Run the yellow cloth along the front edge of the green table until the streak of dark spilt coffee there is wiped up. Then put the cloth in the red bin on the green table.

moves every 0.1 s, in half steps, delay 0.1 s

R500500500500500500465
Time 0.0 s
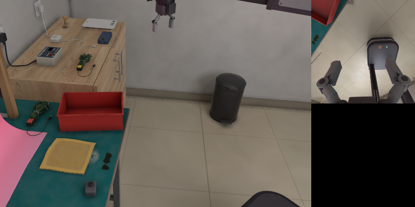C534 R515591520500600501574500568070e539542511

R487500489500494500500
R468500471498486499500
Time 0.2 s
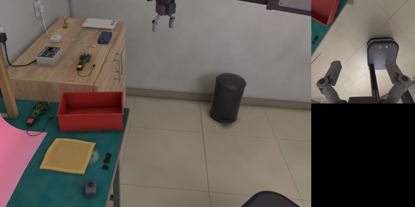C534 R515591519500600501573500569066e538542510

R447500453498480499500
R432500436500480500500
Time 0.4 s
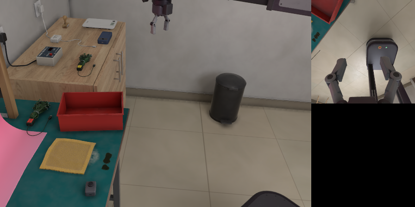C534 R509591514500600500567500574043e532542506

R424500429500480500500
R421500426500478500500
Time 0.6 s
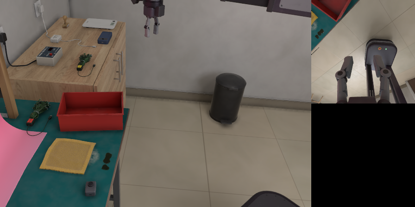C534 R501591506500600500562500579035e525542500

R420500428500478500500
R420500428499480502500
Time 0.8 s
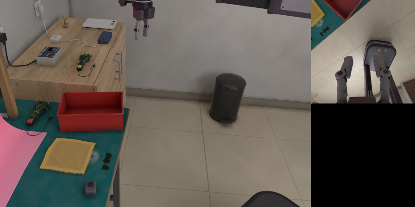C534 R492591498501600501555499584035e516542493

R421500426499480502500
R421500426500478500500
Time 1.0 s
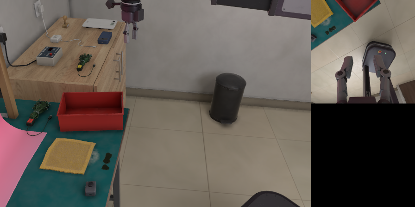C534 R483591490500600501548500588035e508542486

R421500426498478499500
R420500428498480499500
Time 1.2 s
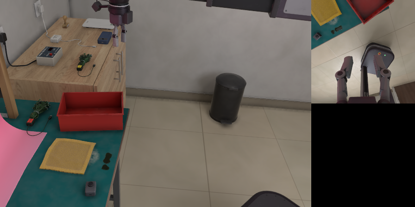C534 R475591482500600500541500591035e499542480

R422500429499480502500
R421500426499478502500
